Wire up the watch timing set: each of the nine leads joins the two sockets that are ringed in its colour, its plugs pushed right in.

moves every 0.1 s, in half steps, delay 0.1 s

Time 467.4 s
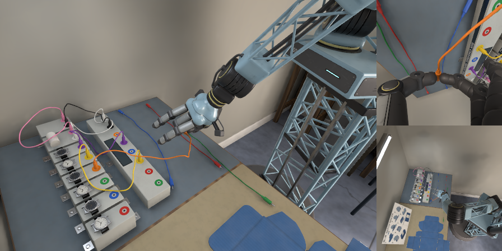C538 R509619403454587518419467452004t500483658i530599674m500511660r470599674e593467348

R462412501465538519500t500515491i500501500m500478485r500501499e503420554
R456420501465538521500i500503499m500477485r500503498e501432550
R452428499463538521500t500516490i500504498m500477484r500503498e499446544
R448432499463538519500m500476483r500503498
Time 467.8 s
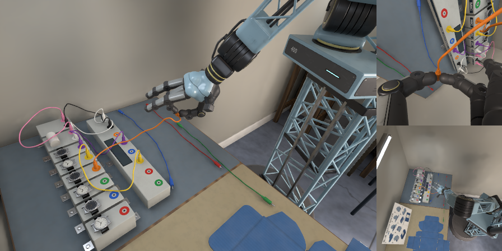C538 R501601403445583510416447487004t500483658i530600674m500510661r470599674e594450359

R446436499465538519500m500475483r500502499
R444438499465538521500
R444440497465538521500t500517489m500474481
R444442497465538521500t500518488i500499500m500473480r500499501
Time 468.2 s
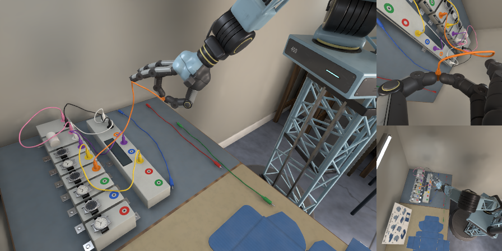C538 R489588402436577506426437524004t500483659i530602673m500510661r470602672e593441368

R444444499465538521500
R442446498465538521500t500519488i500498501m500472479r500498501
R436456500465538521500
R430470506465538521500t500520487i500498501m500470478r500498501e480520489
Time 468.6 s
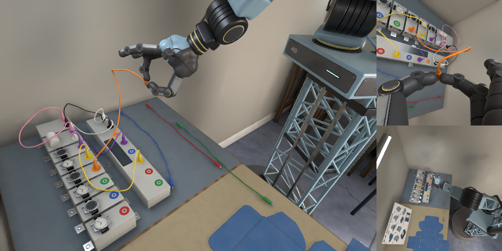C538 R477576402428569507447438559004t500484659i530600673m500510661r470601673e593437371

R428500512465538521500e463544477
R432530516465538521500t500521486i500498501m500469476r500498501e447564469
R445558521465538521500e441580462
R457572521465538521500t500521485i500498501m500468475r500497501e441588460
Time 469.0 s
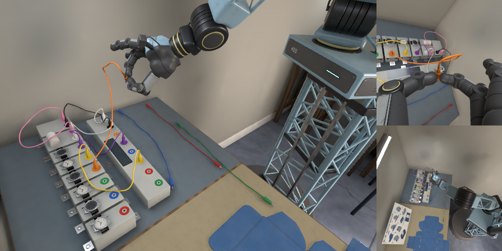C538 R462577405421560512476451584003t500484659i530599674m500511661r470599674e586444368

R465582521465538521500e443596460
R469588519465538521500t500522484i500497501m500467473r500498501e447600465
R471594519465538519500e449604469
R472596517465538519500e451604475
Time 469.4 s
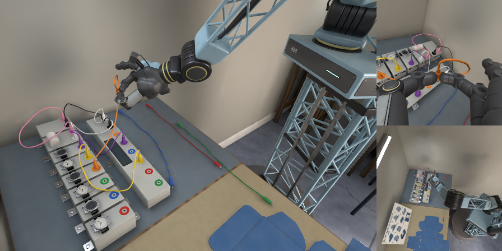C538 R455594409417552521508473596003t500484659i530596675m500511661r470596675e574463361

R472602517465538521500i500499501r500498501e453610477
R474608515467536519500e454614483
R476606513476526515500e458606491
R480598509486514508500e464594497
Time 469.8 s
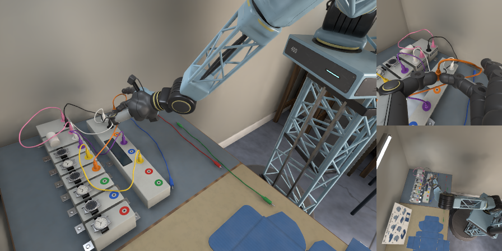C538 R448616413417547531535500594003t500484659i530595676m500511661r470595676e564486356

R486574508494506504500
R492550504
R496524502m500467474
R498508502t500519487i500497501m500471479r500497501
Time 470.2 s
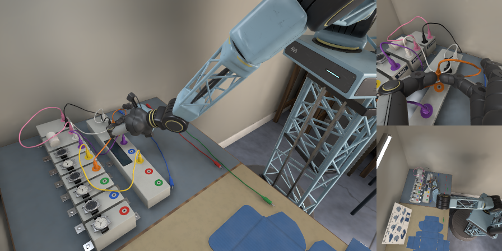C538 R446630414417546533539505592003t500484659i530595676m500511661r470595676e558502356

Rt500516490i500493503m500476484r500493503
Rt500513492m500480488
Rt500512493i500498501m500481489r500498501
Ri500502499r500502499
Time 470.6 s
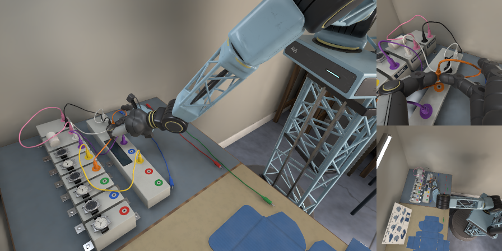C538 R446630414417546533539505592003t500484659i530589679m500510662r470589679e557503356

R508504500504500498500i500504498r500504498
R514510498510500496500
R514514496
R506512496
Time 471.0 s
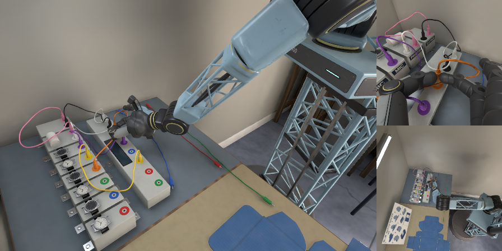C538 R447632414418546535539500592003t500484660i530592677m500510662r470592677e559504355

R500508500t500513492i500502499m500481488r500502500
R500508502
R502508500
R500508500
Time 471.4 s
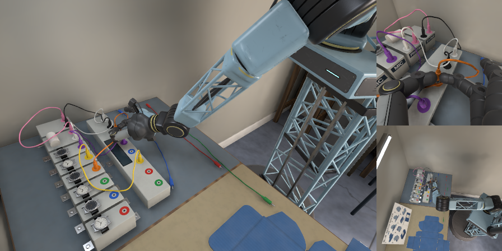C538 R448634414418546535539500592003t500484660i530594676m500510662r470595677e560507354

hold
R500502500m500480487
Rt500516490m500477484r500500499
Rt500518488m500474481
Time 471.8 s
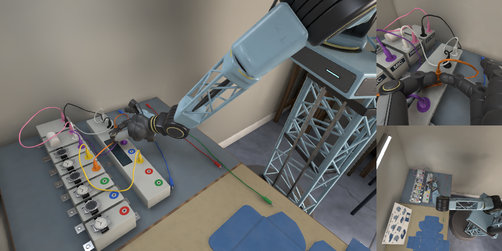C538 R448634414418546535539500592003t500484660i530594676m500510662r470595677e560507354

Rt500520487m500471478
Rt500523484m500467473
R500504500t500524483m500466472
R500508500
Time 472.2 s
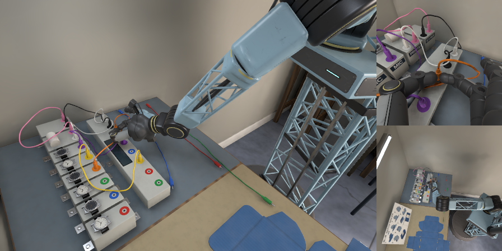C538 R448634414418546535539500592003t500484660i530594676m500510662r470595676e560507354

R500510500m500465472
R500510500
hold
hold
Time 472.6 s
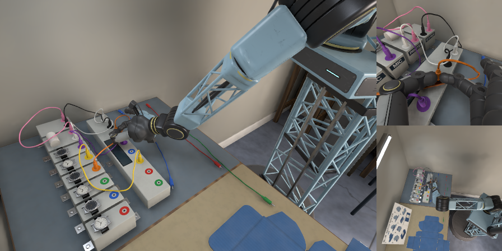C538 R448635414418546535539500592003t500484660i530594676m500511662r470595676e559508354

R500504500
hold
Rt500520486i500506497m500471478r500506498
R500502500t500509493i500519490m500487490r500515492
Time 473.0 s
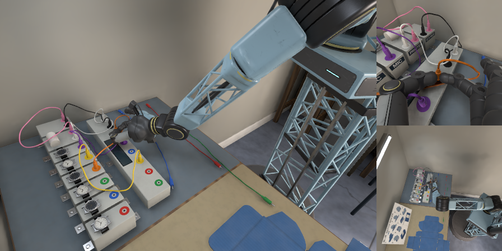C538 R448635414418546535539500592003t500484660i530594676m500511662r470595676e559508354

R500500500t500499498i500524486m500503497r500522487
R500498500t500497498i500521486m500506498r500520486e502502498
R500494500i500515489m500507499r500515489e504496498
R500488500t500496499r500510492e504492498
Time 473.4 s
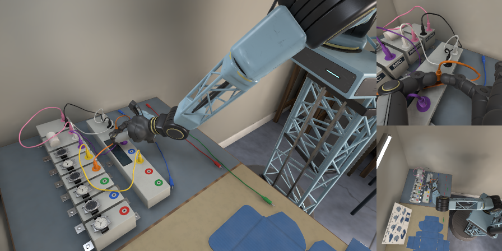C538 R448635414418546535539500592007t500483658i530619662m500514659r470617663e559508354

R498482502m500502500r500505496e502488500
R496478504t500499500r500503498e500484502
R492486504m500499500e498488504
R488494506e494496506
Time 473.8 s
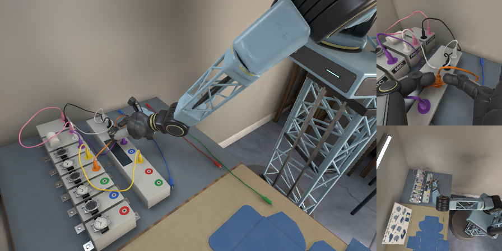C538 R447632414418546535539500592014t500480657i530624657m500517660r470625657e560506354

R490498504t500501500e496500504
Re498500502
R500500500t500501500
hold
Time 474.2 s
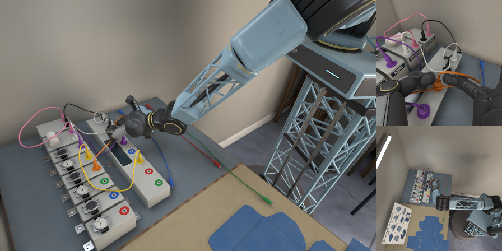C538 R446631415418546535539500592012t500481657i530624657m500517660r470625657e559505355

Rm500499500
Rt500504500m500496500
Rm500495500
Rt500504500m500495500
Rt500504500m500495500
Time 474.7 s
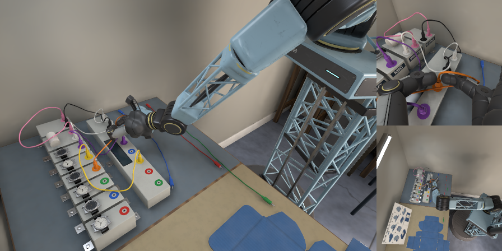C538 R446631415418546535539500592006t500484657i530624657m500513660r470625657e559505355

Rt500500501m500495500
R500504500t500505497i500498502m500491495r500499501
R498510500t500513492i500493506m500479486r500496504
R500514500t500520486m500470476r500492507
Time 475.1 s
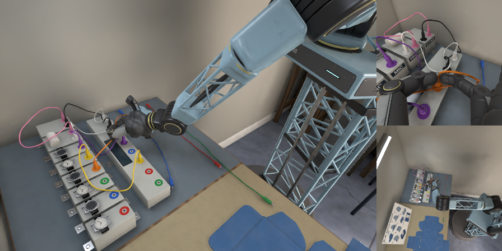C538 R445632415418546535539500592001t500485657i530624658m500510660r470624657e559506355

R500518500t500520487i500492506m500470477r500491507
R500522500t500519488i500492506r500492507
R502526500i500492506r500492506
R502528500t500518489i500492505m500470479r500492505
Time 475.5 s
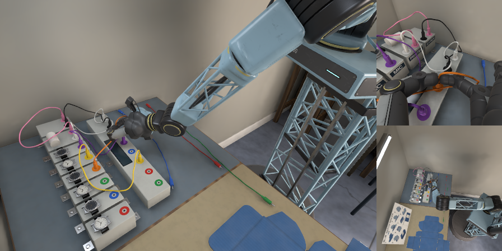C538 R445633415418545535539500592000t500487656i530614665m500509658r470614666e558507355

R502528502i500492505r500492505
R504530500i500492505r500494504
R502532500i500492505r500493504
R504534500500500498500i500492504
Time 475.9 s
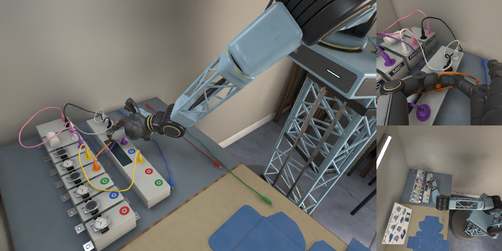C538 R445634415418545535539500592000t500487655i530605672m500510658r470606671e558508355

R504536500
R504538500r500497501
Ri500496502r500497501
Rr500496501
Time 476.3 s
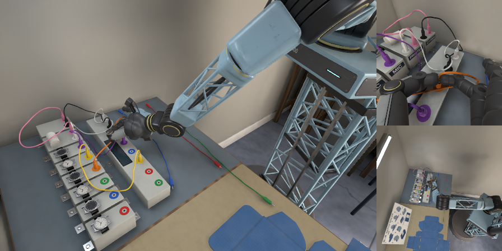C538 R445634415418546534539501592000t500487655i530598675m500510657r470600674e557508356

Ri500497501r500496502
hold
Rm500470480r500498501
R502526500t500513493i500506497m500476485r500504498
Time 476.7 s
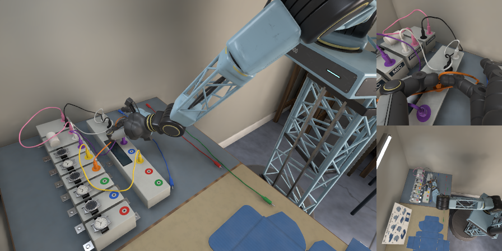C538 R445634415418546534539501592000t500487655i530594676m500510657r470596676e557507356

R500514500500500500500t500501499i500516491m500493496r500517491
R498506500t500491503i500526484m500509502r500522486
R498498500t500489503i500520487m500512502r500521486
R504486498t500488504i500513491m500514503r500515488
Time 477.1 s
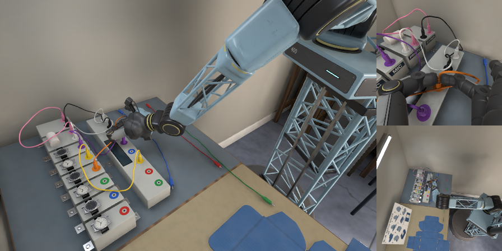C538 R445634415418547534539501592006t500484656i530613666m500513658r470612667e557506357

R512470496t500493502i500508493m500509502
R526464491t500498500m500502500e524466487
R536466487500500500500i500504497m500499500r500504496e530466483
R540468483r500503497e535466481
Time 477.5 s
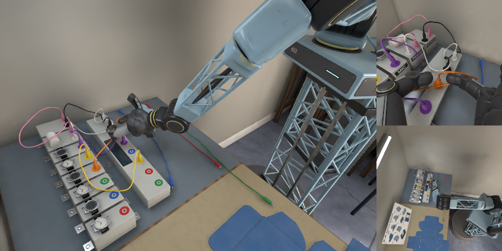C538 R448628413418546534539501592024t500476658i530623657m500523660r470621661e559501355

R540468483e537466481
R538472485
R534474487r500503497
R526480489
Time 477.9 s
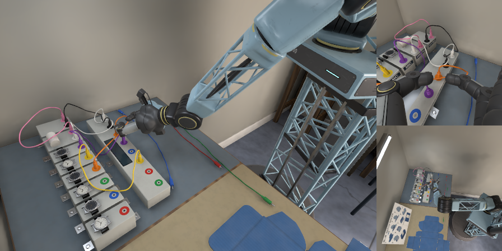C538 R457622410418546534539501592023t500476658i530625657m500522660r470620662e566494352

R518486492r500503497
Rr500503497
Rr500503497
R500500500r500503497
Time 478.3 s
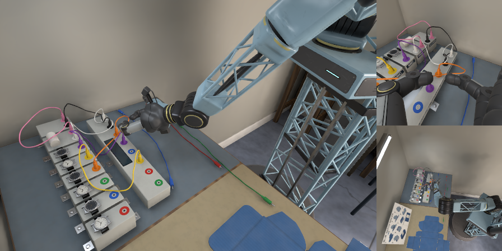C538 R460619409418546534539501592023t500476658i530625657m500522660r470617663e570490351

hold
R502500500t500499500r500505496
R512504510502498498500
R525508523504494496500
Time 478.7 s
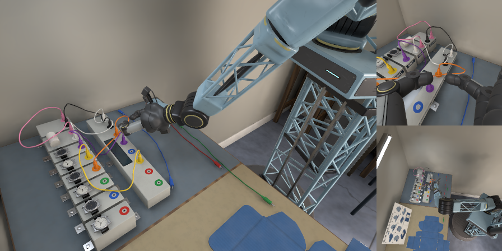C538 R460619409418546534539501592023t500476658i530625657m500522660r470617664e570490350

R535510531514484490500r500505496
R539512537524472483500r500504496e490494510
R541514537531464477500
R539512535533464477500r500504496
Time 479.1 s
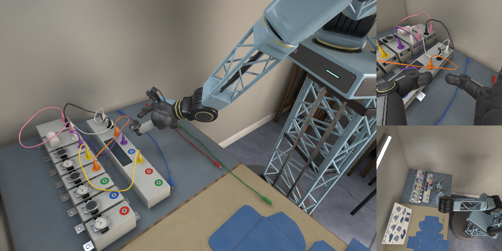C538 R468622415418550528524486596023t500475658i530625657m500522660r470621660e568489352

R535510533533464477500
R533510531533462475500
R531508531533462475500e488490512
R531508531531464477500e492494508
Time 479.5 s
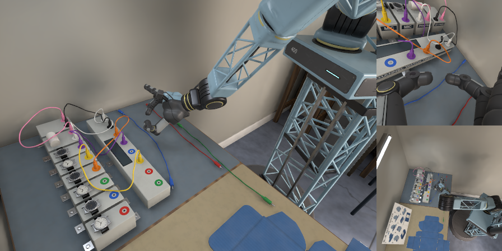C538 R475624421421558519494461592023t500475658i530625657m500522660r470621660e565487355

R531508527533464477500e494496508
R529508527533464475500e494494508
R527508527533464475500r500505496
R529508527533464475500
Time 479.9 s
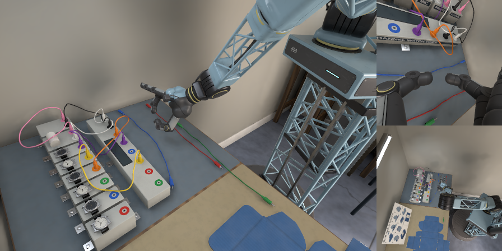C538 R481626427428568514463445575023t500475658i530625657m500522660r470621660e564486356

R529508527533464477500r500503497
R527506527531464477500
R527508525531464475500e502502498
R527508527533464475500e504504496
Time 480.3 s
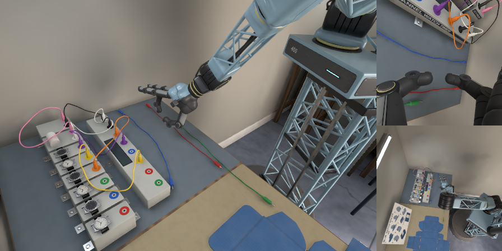C538 R488628432437576512436439547023t500475658i530625657m500522660r470625657e564486357

R529510525533462475500e506508492
R529510525533464477500e506510492
R529510527533464477500e508512488
R529512525533464477500
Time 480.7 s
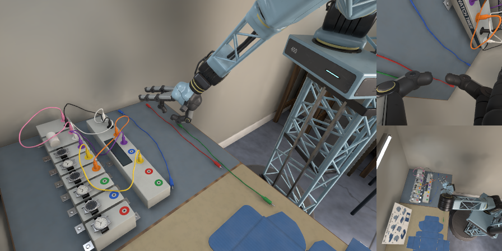C538 R494630437447583516418445513023t500475658i530625657m500522660r470625657e565488355

R529514525533464475500
R529516525535464475500
R531520525535464477500
R531526525533464477500e523556469
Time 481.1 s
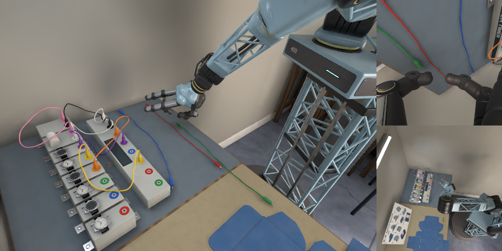C538 R501633443457587523410462478023t500475658i530625657m500522660r470625657e567492352

R527534523531466479500
R520540517527470481500
R514540508518482486500
R506536504508492494500
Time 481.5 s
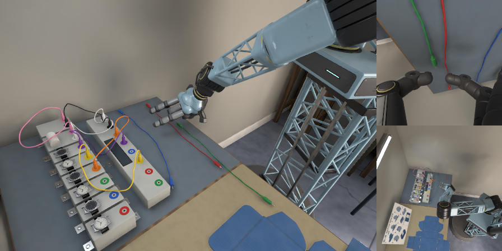C538 R506640447463587532415482451023t500475658i530625657m500522660r470625657e572505346

R502524502
hold
hold
hold
R500500500
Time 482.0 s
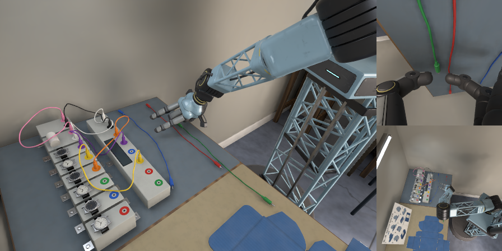C538 R507645447464587533416484449023t500475658i530625657m500522660r470625657e572511345

R498504500500502500500
R498508502500504500500
R498510504
R498512502500502500500
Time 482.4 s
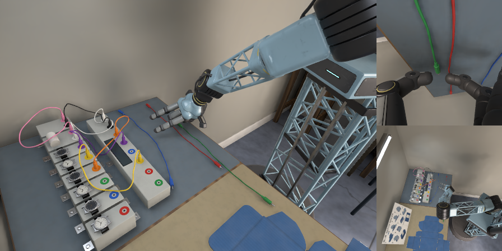C538 R506646448464587533415484450023t500475658i530625657m500522660r470625657e571510345

R500512500
R500512500
R500512502
R500510502e500512498
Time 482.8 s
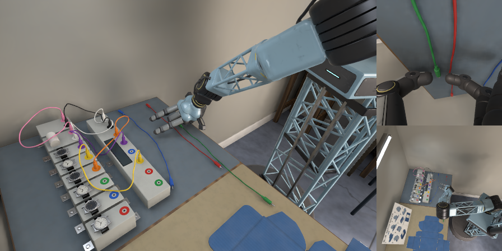C538 R506648448465587534414484451023t500475658i530625657m500522660r470625657e570512345

R500510500e502514498
R500510500e502514498
Re500504498
R500498500
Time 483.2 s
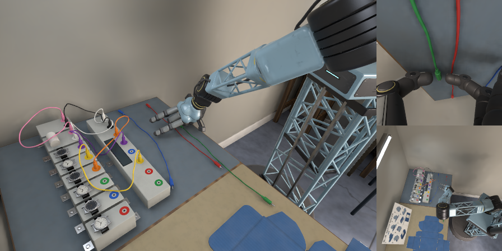C538 R506650448465587534414484451023t500476657i530625657m500522660r470625657e570515345

hold
R500500500
hold
hold
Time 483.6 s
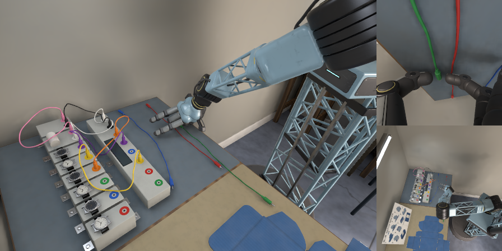C538 R506650448465587534414484451023t500476657i530625657m500522660r470625657e570515345

Rt500500501
Rt500502501m500497500
Rt500505500m500495500
R500502500t500505500m500495500
R500504500t500504500m500495500
Rt500503500m500495500
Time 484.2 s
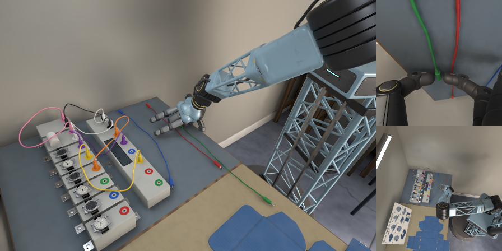C538 R506650448465587534414484451015t500479658i530625657m500517660r470625657e570515345

R498504500t500503500m500495500
Rt500503500m500495500
Rt500503501m500495500
Rt500503501m500499500
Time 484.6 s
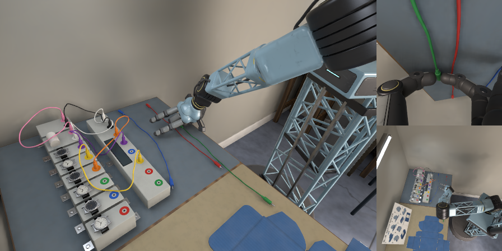C538 R506650448465587534414484451006t500483657i530625657m500512660r470625657e570515345

Rt500499500m500498498r500499501
Rt500501499i500497503m500494496r500494505
Ri500493506r500493506
Rt500503499i500491507m500493497r500493506
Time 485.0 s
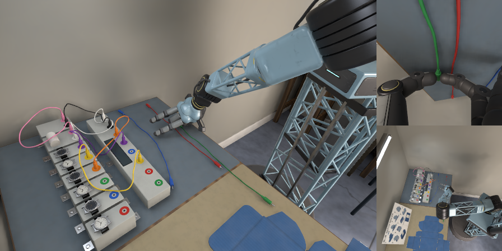C538 R506650448465587534414484451005t500483657i530624658m500511660r470622659e570515345

Ri500492507m500493497r500492506
Rt500504498i500492506m500492496r500492506
Rt500505498i500492506m500491496r500492506
Ri500492505r500492505
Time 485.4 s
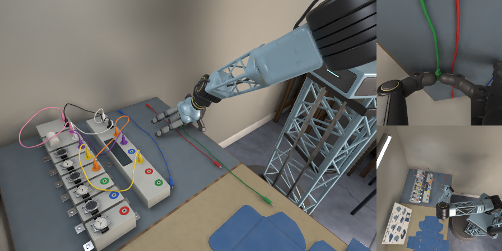C538 R506650448465587534414484451005t500483657i530613666m500511660r470613666e570515345

Ri500493504r500492505
Ri500494504r500492505
Ri500492505r500492504
hold
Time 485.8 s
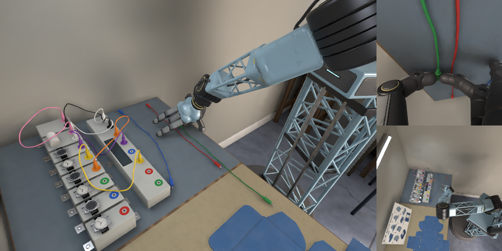C538 R506650448464587534414484451004t500483657i530608670m500511660r470604672e570515345

R500500500t500508495i500497502m500487492r500498501
R500494500t500509495i500499500m500486492r500503498
R500484502t500510495i500501499m500485491r500506497
R500466502500502498500i500502498m500484491r500506496
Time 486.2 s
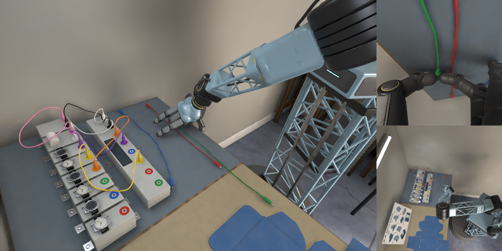C538 R506649448464587533414484451004t500483658i530606671m500511660r470601673e570514345

R498446506494506500500t500511494i500499500m500483490r500503498e492438514
R494422516484512504500i500495503m500484490r500497501e479412529
R489408528478518505500t500512493i500492504m500482488r500494503e461390555
R477412553474522507500i500492504m500482489r500493504
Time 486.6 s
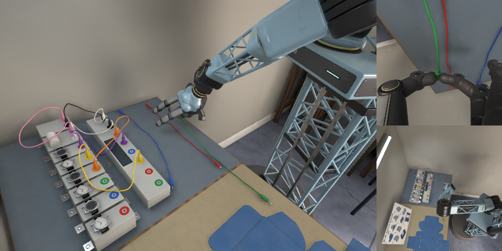C538 R505636449465589529412479457004t500483658i530605671m500511661r470603672e568503348

R466428573470524507500m500481488
R452448573468524509500t500513492i500498501m500480487r500498501e409416624
R442458563468524509500i500499501m500479486e423428618
R442470510468524509500t500512493i500498501m500481488r500499501e453434595
